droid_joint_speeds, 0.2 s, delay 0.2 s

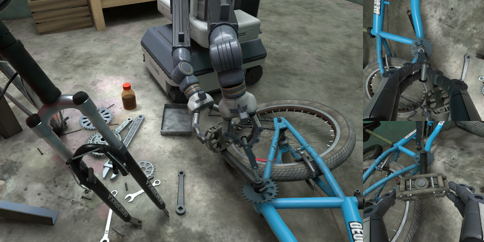R joints -65 73 274 61 -32 26, 295 643 207, -13 86 -50, 98 5 -17, 97, tips 0 -59 145, 12 55 147, -12 56 147. L joints 61 91 220 -18 -81 95, 314 803 314, -18 29 -94, 88 -38 -29, 7, tips 0 13 145, 12 -10 147, -12 -11 147. Torso joints 25. Camera 681 1176 821, -32 -68 -66, -90 43 0

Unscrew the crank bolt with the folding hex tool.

[0.00, 0.00, 0.000, 0.00, 0.00, 0.00, 0.35, 0.000, 0.000, 0.000, 0.000, 0.000, 0.000, 0.000, 0.000, 0.000, -0.01, 0.00, 0.022, 0.01, 0.02, 1.69, 1.00, 0.000, 0.000, 0.000, 0.000, 0.000, 0.000, 0.000, 0.000, 0.000, 0.000]
